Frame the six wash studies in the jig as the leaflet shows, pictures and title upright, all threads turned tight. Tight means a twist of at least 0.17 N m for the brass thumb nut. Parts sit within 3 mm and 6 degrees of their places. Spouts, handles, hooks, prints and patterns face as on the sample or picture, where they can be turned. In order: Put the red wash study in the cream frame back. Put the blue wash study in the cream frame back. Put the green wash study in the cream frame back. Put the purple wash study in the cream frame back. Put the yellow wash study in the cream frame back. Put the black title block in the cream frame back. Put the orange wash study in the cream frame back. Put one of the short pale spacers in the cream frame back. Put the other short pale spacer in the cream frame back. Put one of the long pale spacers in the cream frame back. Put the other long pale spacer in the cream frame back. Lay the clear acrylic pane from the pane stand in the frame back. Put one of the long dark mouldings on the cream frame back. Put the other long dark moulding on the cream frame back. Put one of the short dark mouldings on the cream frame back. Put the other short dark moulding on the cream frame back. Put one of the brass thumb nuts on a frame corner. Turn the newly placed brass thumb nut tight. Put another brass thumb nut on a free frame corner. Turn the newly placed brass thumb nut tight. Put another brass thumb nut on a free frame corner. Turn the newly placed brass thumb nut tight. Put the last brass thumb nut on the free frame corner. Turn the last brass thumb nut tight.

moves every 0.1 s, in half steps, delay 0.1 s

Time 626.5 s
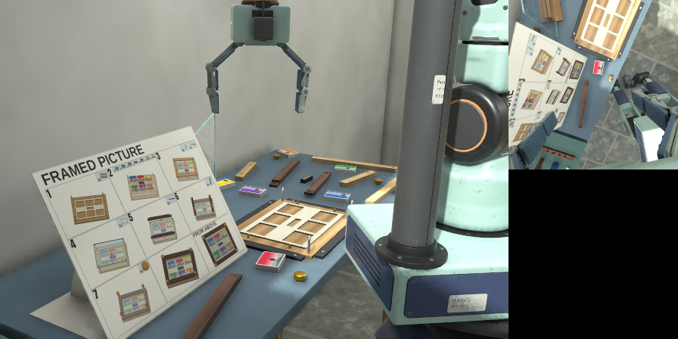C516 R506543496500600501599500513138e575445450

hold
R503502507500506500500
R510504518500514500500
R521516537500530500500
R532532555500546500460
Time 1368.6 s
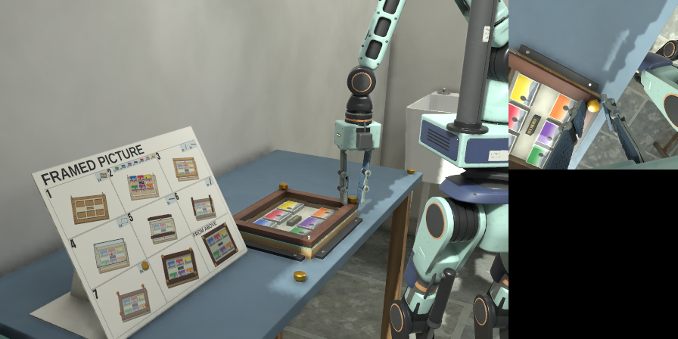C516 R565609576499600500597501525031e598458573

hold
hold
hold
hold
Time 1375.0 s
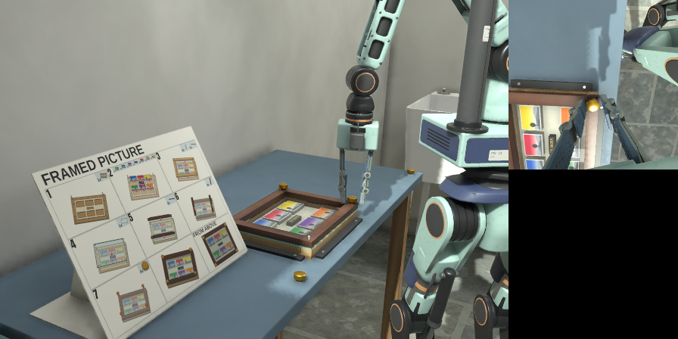C516 R565609576499600501600501503032e597457579

R498500500500382500500
R500500500500382500500
R500500500498384500500
R500498500498380500500e493504549
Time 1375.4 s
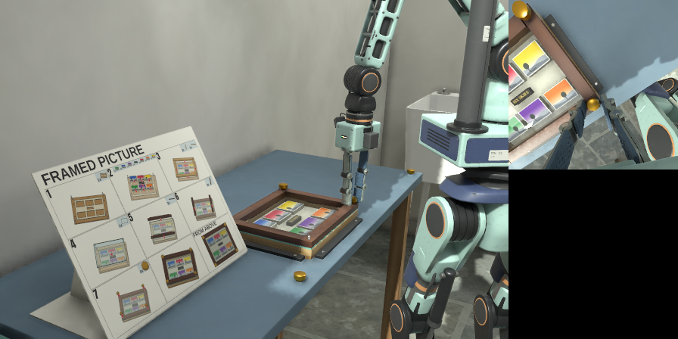C516 R565609576499600501560500580032e596458587

R500498500500382500500
R500500498500384500500
R500500498500390500480
R500500502500432500500
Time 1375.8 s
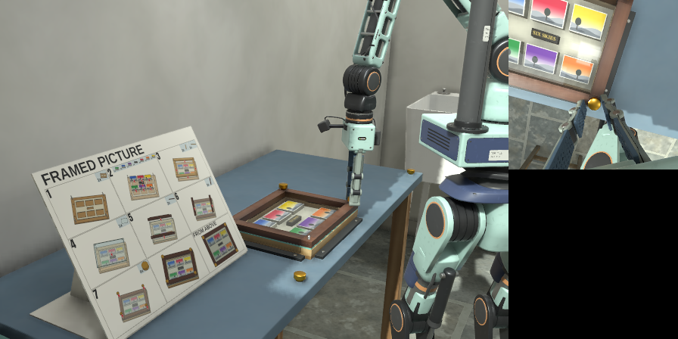C516 R565609576499600501477499597031e595459596

R500500500500476500500
hold
hold
hold
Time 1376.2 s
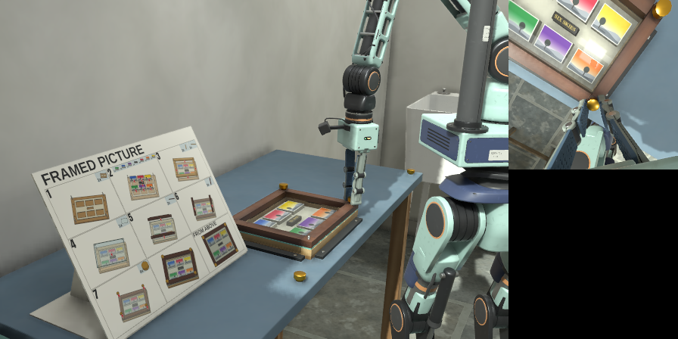C516 R565609577500600501466499594022e594459597

hold
hold
R500500498500540500500
R500500498500578500500
R500502498500592500500
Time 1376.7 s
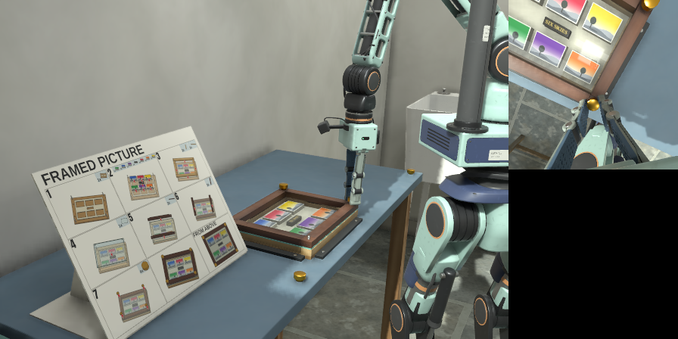C516 R565609576499600501494499600022e595458594

R500502498500592500500
R500502498500576500500
R500502498500562500500
R500502498500554500500
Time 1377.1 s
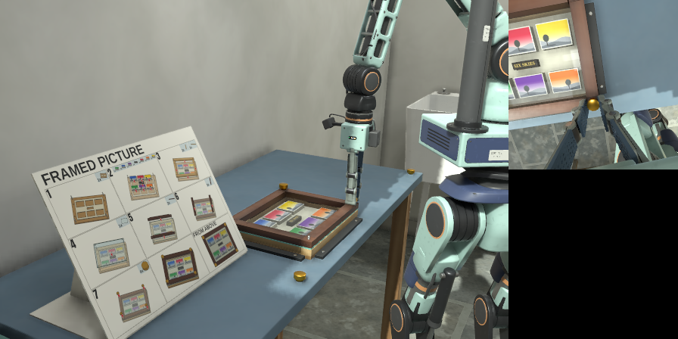C516 R565609576499600501549500587022e596458588

R500502500500552500500
R500502500500550500500e501500492
R500502500500552500500
R500502500500552500500
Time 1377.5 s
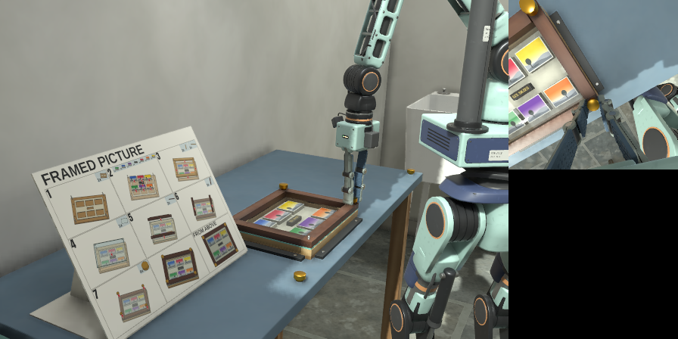C516 R565609576499600501578500562022e596457586

R500502500500552500500
R500502500500552500500
R500502500500550500500
R500500500500498500500
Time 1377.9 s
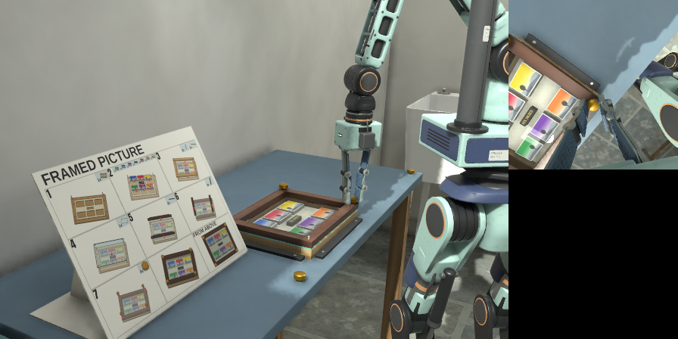C516 R565609576499600501595501530022e597457583

hold
hold
hold
hold
R500500500500526500500
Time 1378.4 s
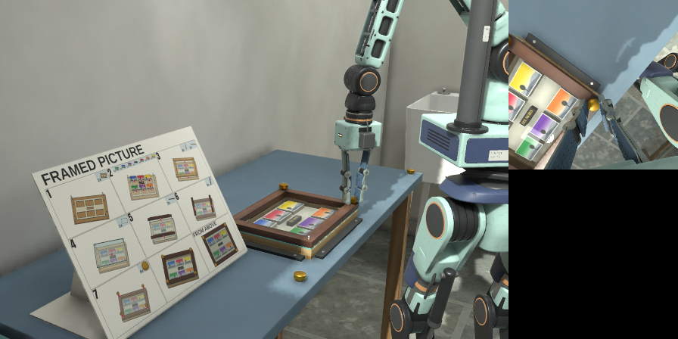C516 R565609576499600501592500539022e597457583

R500500500500548500500
R500500500500538500500
hold
hold
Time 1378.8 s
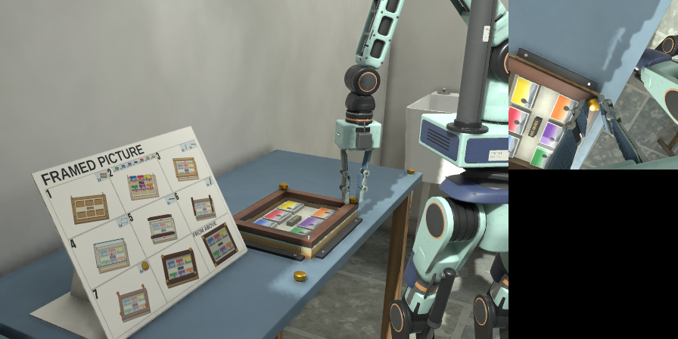C516 R565609576499600501599501517023e597457581

R500500500500502500510
R500500500500502500509
hold
hold
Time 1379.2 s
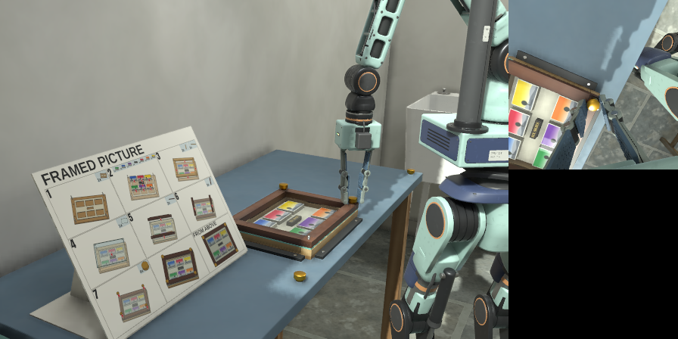C516 R565609576499600501599501516032e597457581

hold
hold
R500488500
R499476504500498500500
R503466519500488500500
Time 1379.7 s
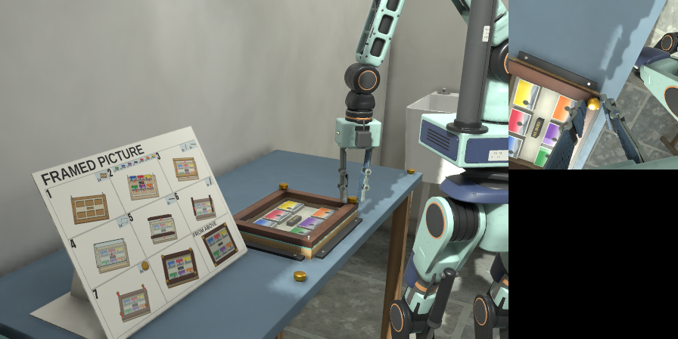C516 R565606576499600501599501516032e599455582

R504464539500476500508
R510476568500458500500
R516492593500442500500
R522500610500432500500
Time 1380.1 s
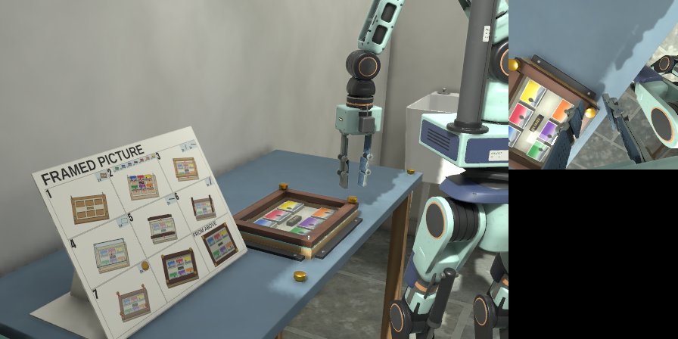C516 R567601590499600501589501545040e604451593

R531500620500428500500
R538500623500426500500
R547500620500426500500
R552500615502428500500
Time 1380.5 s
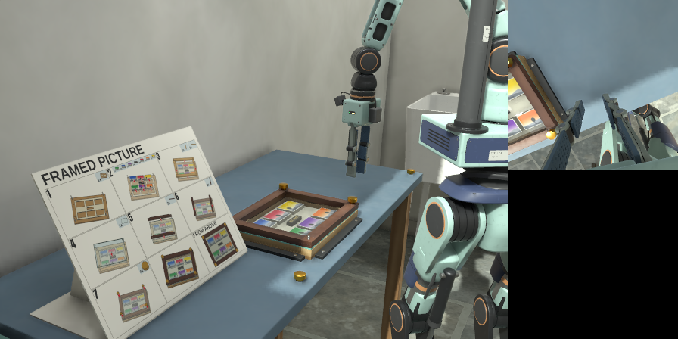C516 R576601616499600500552501585040e612451615

R558500614502428500500
R565500609502428500500
R573500608502428500500
R580500601502428500500
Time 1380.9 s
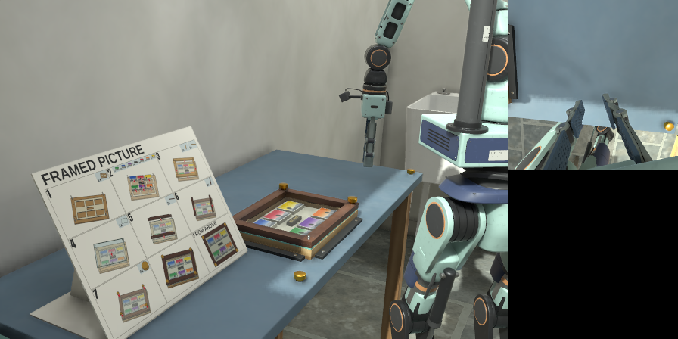C516 R590601640499600500500500600040e626451632

R585498597502426500500
R589498592502428500500
R594500587502428500500
R599506579502426500500
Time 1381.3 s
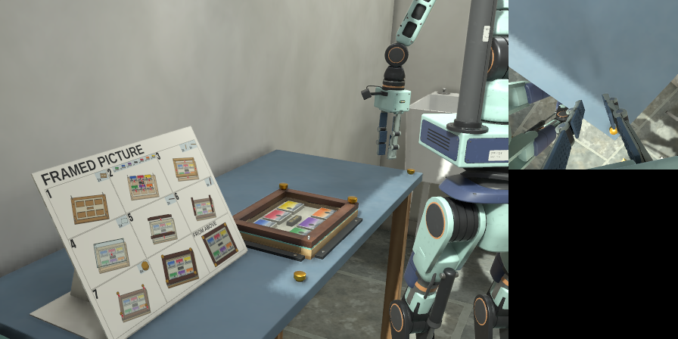C516 R610601660500600499448500585040e647453643

R595512571504430501500
R577526552502442500500
R559538537502456498500
R533536521502474498500
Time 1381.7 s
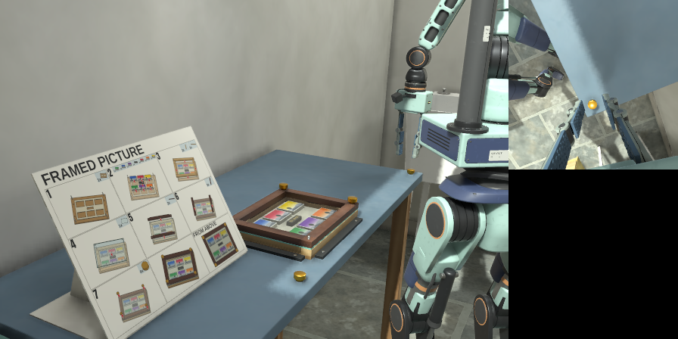C516 R628607672500600499416500555040e663459650

R513524508
R504512503502498500500
R500504500
hold
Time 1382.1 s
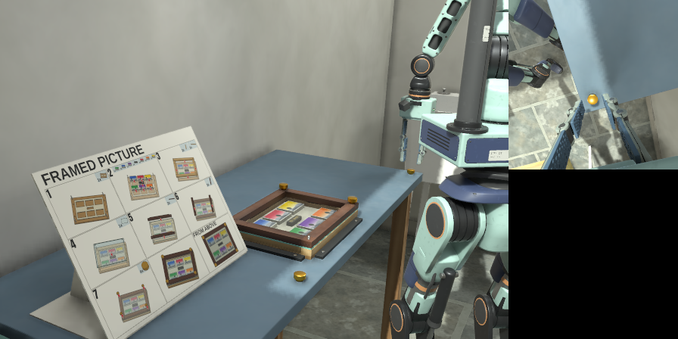C516 R630610673500600500414500550040e663461652

hold
R502508500500516498500
R506516501498528498500
R504530501498520500500
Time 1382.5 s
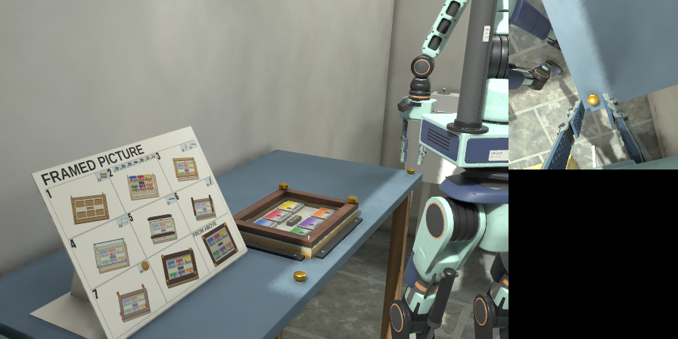C516 R630612673500600500419500559040e661462653

R502538500
R500532500
R498520500
R500510500
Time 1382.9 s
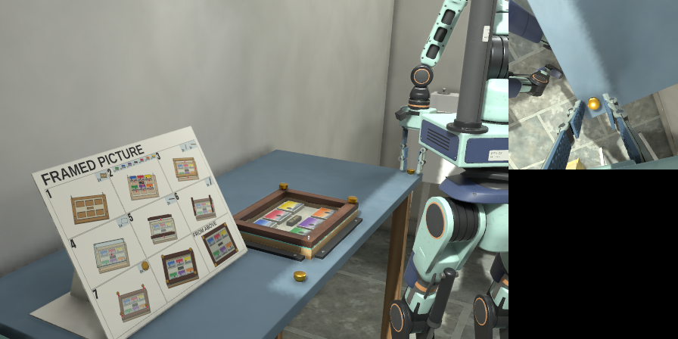C516 R630618673500600500421500561040e656466658

hold
hold
R500498500500500500472
hold
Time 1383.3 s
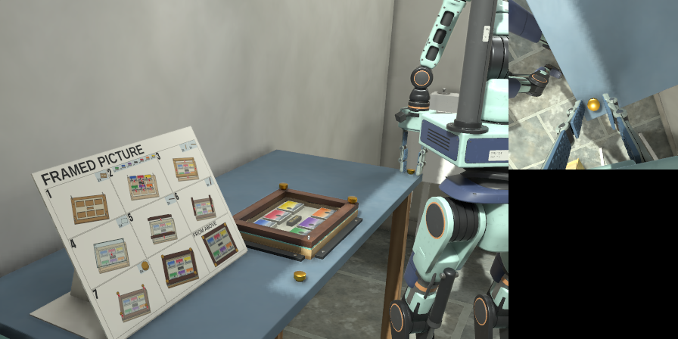C516 R630619673500600500421500561039e656466658

R500500500
hold
hold
hold
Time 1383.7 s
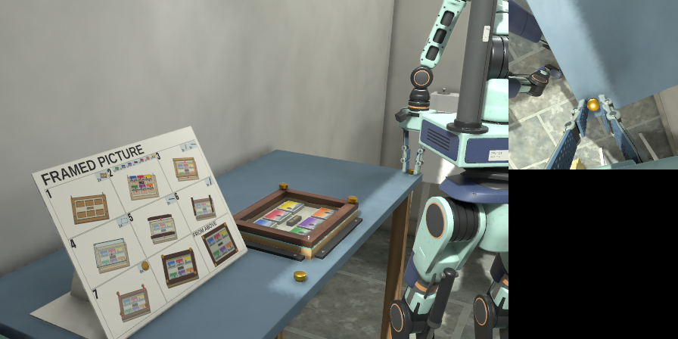C516 R630619673500600500421500561023e656466658

hold
hold
R500486500
R496468497
R485438490500494500500
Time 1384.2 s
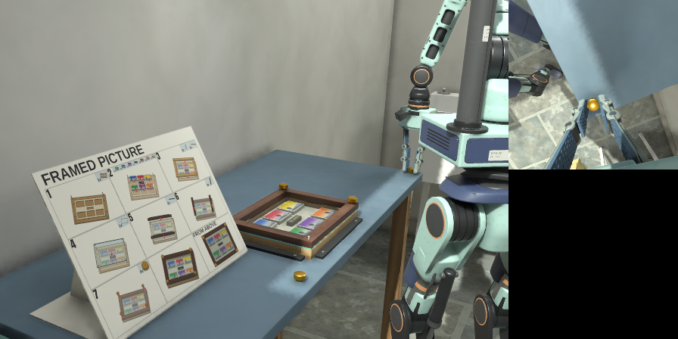C516 R630615673500600500421500561023e658464656

R471416479500486500500
R447412462500476500500
R425422444500468500500
R411450432498462500500
